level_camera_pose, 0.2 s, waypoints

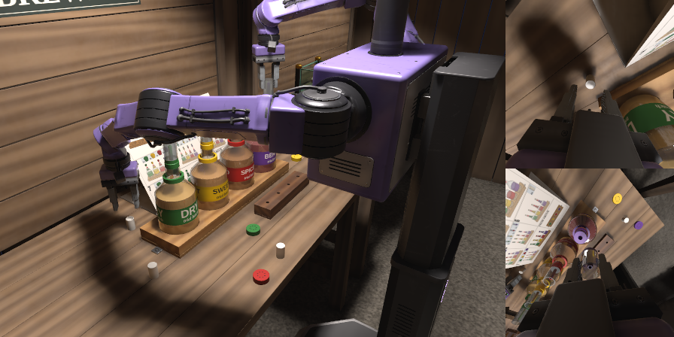R 47 327 1210, 1 100 0, 96 -1 26, 34. L -369 586 907, 1 100 0, 98 0 17, 47. Base. Camera 671, -1 46 89, 100 1 0
R512582553501600500596499526034 L408646477501600500598500517047 B500500500

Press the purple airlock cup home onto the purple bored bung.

R505586556500600500596500526000 L408650477500600500599500516047
